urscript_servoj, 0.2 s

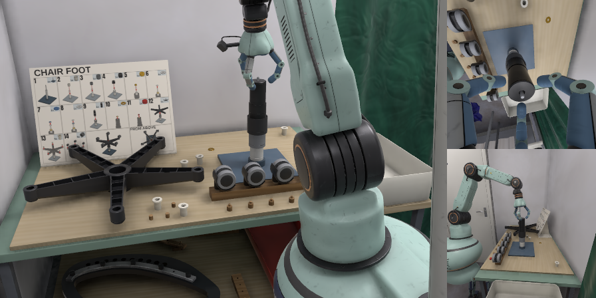R joints 96 19 94 5 59 32, -69 -524 276, -10 -14 -98, -62 -76 17, 57, tips 0 -36 138, 32 18 138, -32 18 138. Torso joints 216. Base. Camera 294 576 581, -21 -89 -40, -97 24 -2
servoj([1.6705, 0.3335, 1.6432, 0.0956, 1.0358, 0.5500])
rq_move(152)
set_thumb([0.000, -0.036, 0.138])
set_index([0.032, 0.018, 0.138])
set_middle([-0.032, 0.018, 0.138])
set_torso([0.216])
set_base([0.000, 0.000, 0.0000])

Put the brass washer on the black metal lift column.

servoj([1.6582, 0.3608, 1.5535, 0.0901, 1.1073, 0.5690])
rq_move(193)
set_thumb([0.000, -0.024, 0.133])
set_index([0.021, 0.012, 0.133])
set_middle([-0.021, 0.013, 0.133])
